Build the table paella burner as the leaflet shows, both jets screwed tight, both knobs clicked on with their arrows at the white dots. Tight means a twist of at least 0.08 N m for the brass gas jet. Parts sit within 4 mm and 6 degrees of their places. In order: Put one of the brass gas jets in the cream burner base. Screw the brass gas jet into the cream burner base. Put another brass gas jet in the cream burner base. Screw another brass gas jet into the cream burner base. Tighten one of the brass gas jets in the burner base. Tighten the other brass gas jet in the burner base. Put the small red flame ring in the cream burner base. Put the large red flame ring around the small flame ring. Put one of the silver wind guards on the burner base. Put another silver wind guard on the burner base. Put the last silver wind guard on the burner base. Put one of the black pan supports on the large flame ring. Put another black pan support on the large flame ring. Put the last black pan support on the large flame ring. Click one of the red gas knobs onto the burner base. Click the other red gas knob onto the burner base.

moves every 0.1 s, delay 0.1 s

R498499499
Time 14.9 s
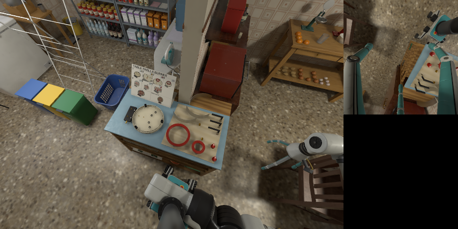C560 R644697290500600500412500548175t500404700i583548700m417548700e639637203

R498501500e500505498
R498506500e501516499
R499513500e502528500
R499522499e503540501
R499529499e503544501
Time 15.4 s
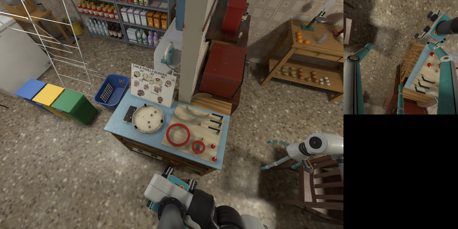C560 R644697290500600500412500548175t500404700i583548700m417548700e639638202

R499532500e502543500
R498531500e502541500
R498531500e502541500
R498531500e502541500
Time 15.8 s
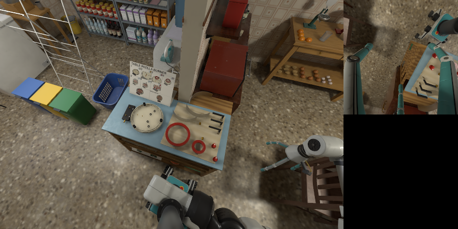C560 R643699288500600500413500548175t500404700i583548700m417548700e639643201

R499530499e502541501
R499530499e502541501
R499529499e502540501
R498530500e502540501
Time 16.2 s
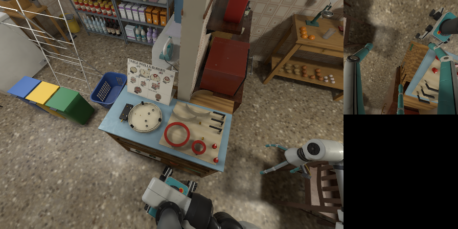C560 R641699284500600500413500548175t500404700i583548700m417548700e637646198

R498529500e502540501
R498525500e503540502
R498518499e502536502
Re502526502
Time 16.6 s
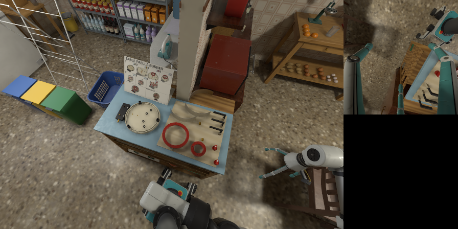C560 R638699279500600500412500548175t500404700i583548700m417548700e635649193

hold
R498500499
hold
hold
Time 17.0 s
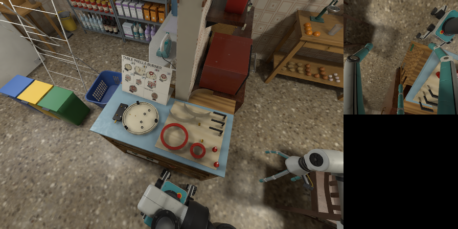C560 R636696275500600500413500548175t500404700i583548700m417548700e633650190

R499495500t500501500i499499500m501499500
R499490500t500507500i494497500m506497500
R498482500t500512500i490494500m510494500
R496478502500499500500t500511500i490495500m510495500
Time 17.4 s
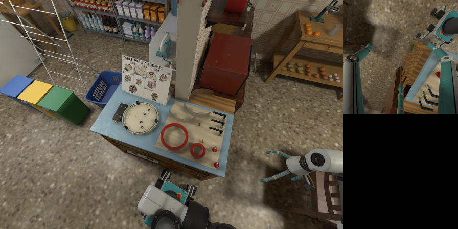C560 R636694275500600500413500548170t500409700i579546700m421546700e634650190

R490482508500496500500t500511500i491495500m509495500
R482491516501491499500t500511500i491495500m509495500
R470501528501484499500t500511500i491494500m509494500
R459508539501478499500t500511500i491494500m509494500
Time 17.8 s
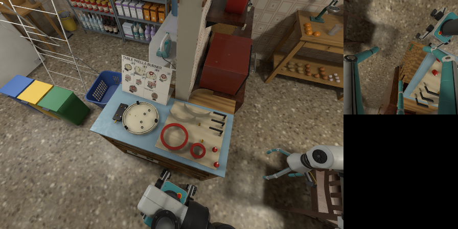C560 R633690278500600500410500543140t500424700i566539700m434539700e634650194

R450512548501473499500t500511500i491494500m509494500
R445514554501470499500t500511500i490495500m510495500
R442515556502469499500t500511500i490495500m510495500e500503558
R440515557502468498500t500511500i490495500m510495500e497500560
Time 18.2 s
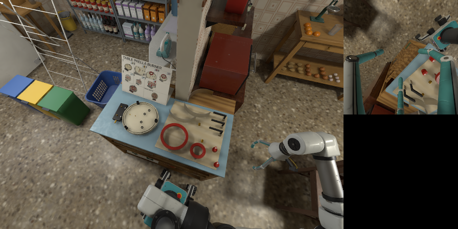C560 R618694293501600501401501515112t500438700i555531700m445531700e636652209

R440514557503468498500t500511500i490494500m510494500e494495559
R439515557502468498500t500511500i490494500m510494500e490495563
R440515557502468498500t500512500i490494500m510494500
R440515557502468498500t500512500i490494500m510494500
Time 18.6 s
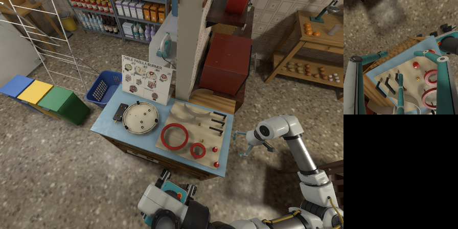C561 R600700312502600503402503480084t500453700i542524700m458524700e635652230

R440515557502468498500t500512500i490494500m510494500
R440515557502468498500t500512500i489494500m511494500
R440515557502468497500t500513500i489494500m511494500
R440515557502468497500t500511500i489494500m511494500
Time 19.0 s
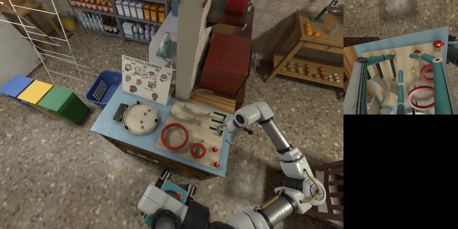C561 R582705331503600505415505447054t500468700i530517700m470517700e629652252

R440515557502468497500t500506500i495497500m505497500
R441515556502468497500t500503500i495497500m505497500
R446514552502471497500t500507498i492495498m508495498
R453514545502474497500t500501500i498499500m502498500
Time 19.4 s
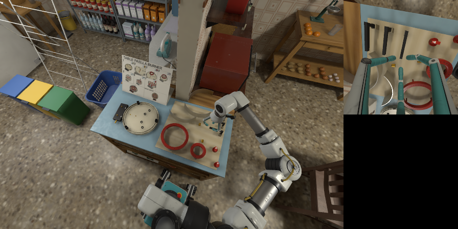C561 R564710349504600507439508421035t500477700i521512700m479512700e617654273

R464516535502480498500t500499500
R475521524501486498500
R487528515m499501500
R494531508
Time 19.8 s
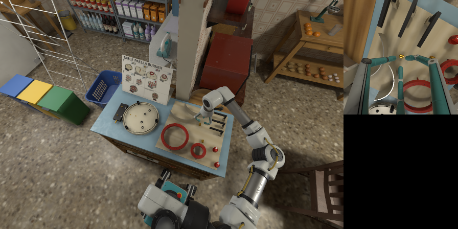C561 R554716361505600509458510410032t500478699i519511700m481511700e606655284

R498528504501499500500
R499522502
R499512501
R499506500
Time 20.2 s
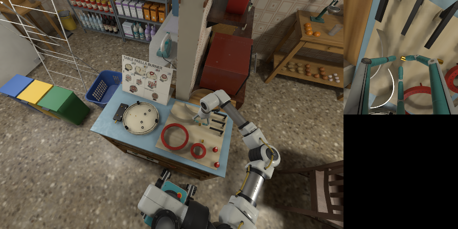C561 R553725362505599509459510409032t500478699i520511700m481511700e604659285

hold
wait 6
R498498499
hold
hold
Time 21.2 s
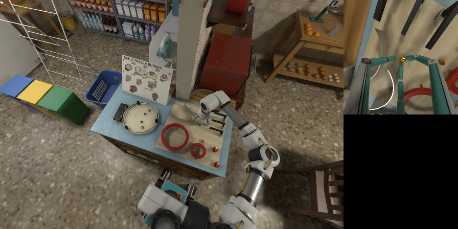C561 R553726363504599510459511409032t500478699i520511700m481511700e604660285

R498500499500498500500
R498503499500497500500
R498509500500496500500
R499513500500496500500
R499517501
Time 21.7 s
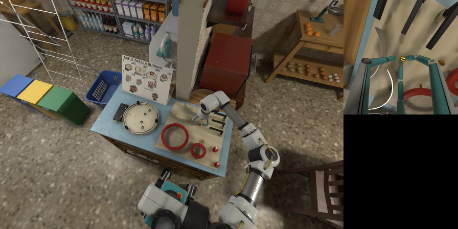C561 R553727362504599510462511408032t500478699i520511700m481511700e604661285

R499517501
R499515501
R499511500
hold
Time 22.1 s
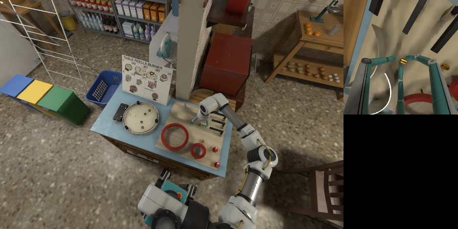C561 R553732363504599510464510407032t500478699i520511700m481511700e604663285

R499502500
hold
hold
hold
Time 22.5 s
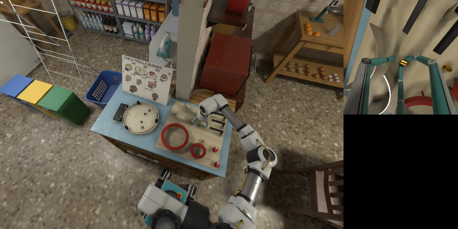C561 R553734363504599510464511407032t500478699i520511700m481511700e604664285

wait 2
Ri491495499m509495499
hold
Ri491495498m509495498
Ri491494498m509495498
Ri489494497m510496497
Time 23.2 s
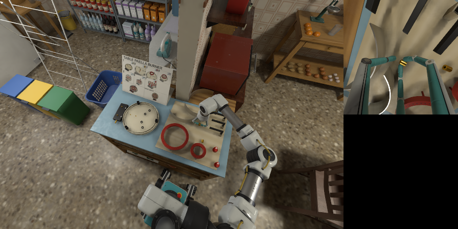C561 R553734363504599510464511407022t500478699i513507699m487506699e604664285

Ri490496497
Ri490499497m510499498
hold
hold
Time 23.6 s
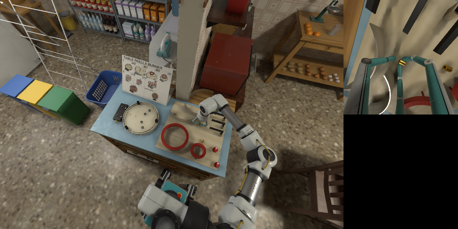C561 R553734363504599510464511407020t500478699i512504699m487504699e604664285

R499493499m510499497
R499487499
R499475500499500500500
R499464500498500501500
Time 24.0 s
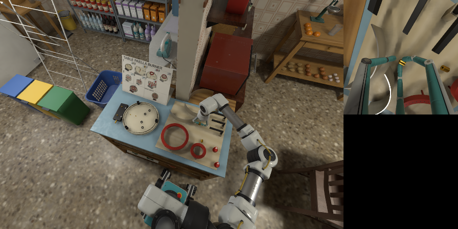C561 R553732363504599510464511407020t500478699i512505699m487504699e604664285

R499454501495500502500
R499450501493500503500
R499456501492500503500
R498467501494500502500
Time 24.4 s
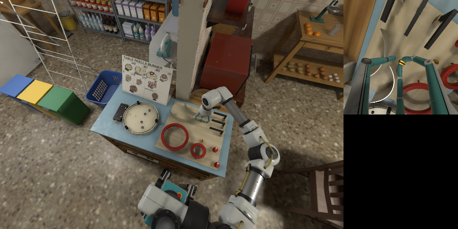C561 R553718363501600505464505407020t500478699i512505699m487504699e603657286

R499480500496500501500
hold
hold
hold
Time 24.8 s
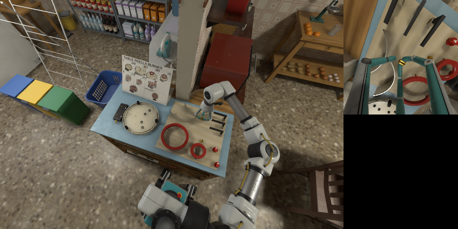C561 R553712363500600500464500407020t500478699i512505699m487504699e601653288

hold
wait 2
B500502500
B499508500
B498517500
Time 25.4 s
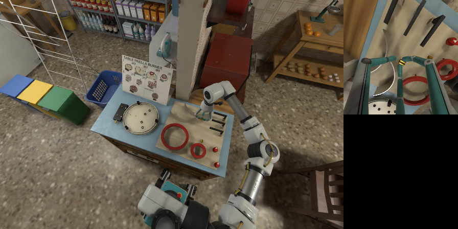C561 R553712363500600500464500407020t500478699i512505699m487504699e600653289

B496527500
B495536499
B495543499
B494550499
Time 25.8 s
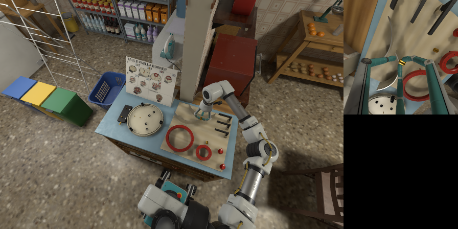C560 R551712364500600500464500407020t500478699i512505699m487504699e599653290

B493555500
B492560500
B492564499
B491567499
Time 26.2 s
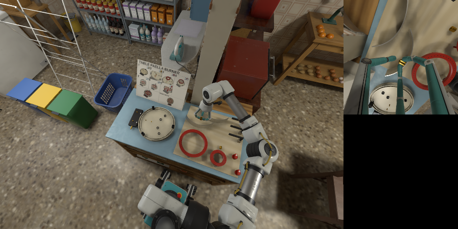C561 R551712364500600500464500407020t500478699i512505699m487504699e601653289

B491568499
B491569499
B491568500
B492566500
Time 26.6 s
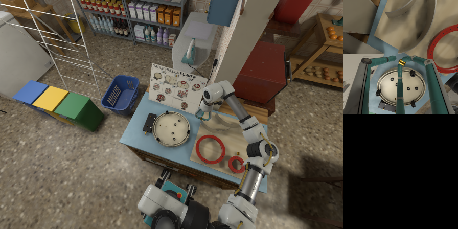C561 R553712363500600500464500407020t500478699i512505699m487504699e603653288

B492563499
B492558499
B493552500
B494546500
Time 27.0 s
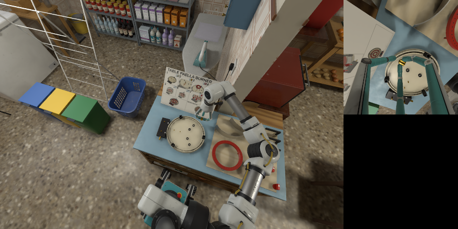C561 R554712363500600500463500407020t500478699i512505699m487504699e605653287

B495539499
B496531499
B498522500
B499513500
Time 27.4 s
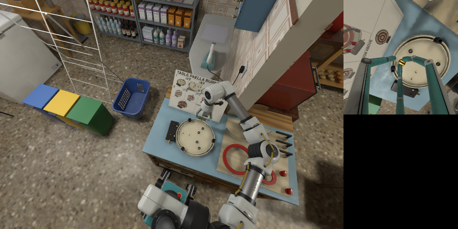C561 R555712362500600500463500407020t500478699i512505699m487504699e604653287

hold
hold
hold
hold
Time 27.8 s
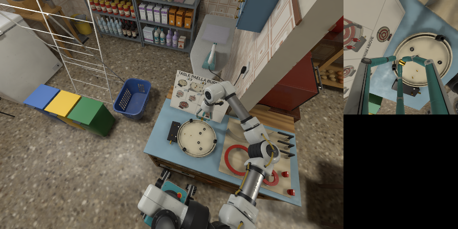C561 R554712362500600500463500407020t500478699i512505699m487504699e602653288

hold
R497500498502498501500
R497501495504495502500
R496504490507491505500
